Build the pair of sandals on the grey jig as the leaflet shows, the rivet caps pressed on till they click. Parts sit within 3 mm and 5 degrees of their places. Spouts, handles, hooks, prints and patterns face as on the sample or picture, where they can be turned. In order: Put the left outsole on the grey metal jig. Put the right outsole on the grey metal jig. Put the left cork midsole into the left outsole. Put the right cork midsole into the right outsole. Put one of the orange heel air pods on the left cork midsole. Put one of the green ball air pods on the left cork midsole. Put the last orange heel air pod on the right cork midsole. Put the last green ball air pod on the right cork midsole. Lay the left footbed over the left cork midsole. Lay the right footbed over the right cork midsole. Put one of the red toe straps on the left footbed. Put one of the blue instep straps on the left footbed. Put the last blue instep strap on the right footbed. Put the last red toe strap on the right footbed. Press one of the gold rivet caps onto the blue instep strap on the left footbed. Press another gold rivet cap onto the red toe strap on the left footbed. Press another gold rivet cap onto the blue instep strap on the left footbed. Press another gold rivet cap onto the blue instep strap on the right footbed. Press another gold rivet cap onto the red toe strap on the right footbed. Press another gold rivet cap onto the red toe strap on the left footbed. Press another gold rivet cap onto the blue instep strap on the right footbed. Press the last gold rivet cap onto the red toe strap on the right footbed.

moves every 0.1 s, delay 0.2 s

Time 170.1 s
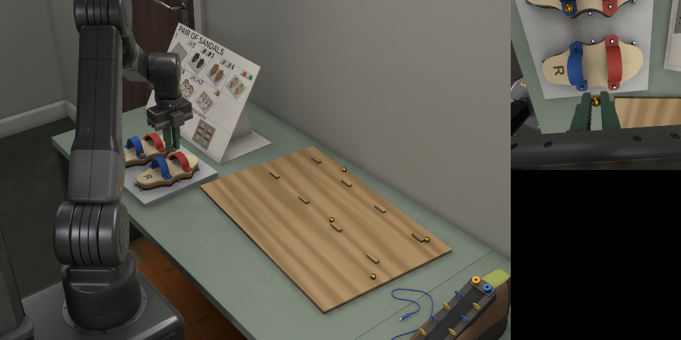C533 R441737642500600500578500562012e429615573

R480527511
R494523503
R500513499
hold
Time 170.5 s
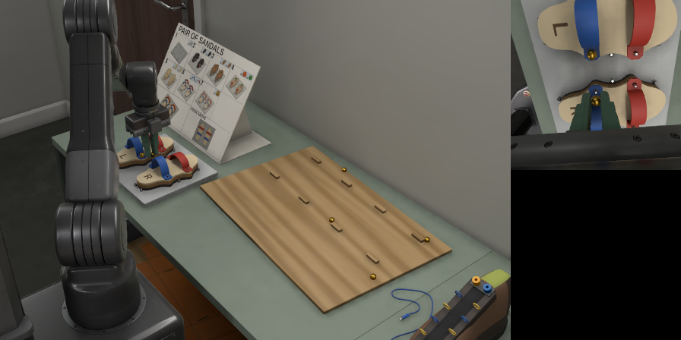C533 R434747646500600500578500562012e423623580

hold
R500499498
R500500498
R500502499500499500500
R500504499
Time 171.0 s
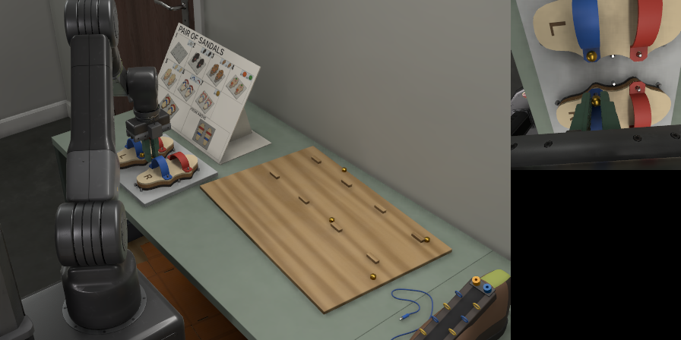C533 R434748646500600500578500563012e423624580

R500505499
R500506499
R500506499
R500507499
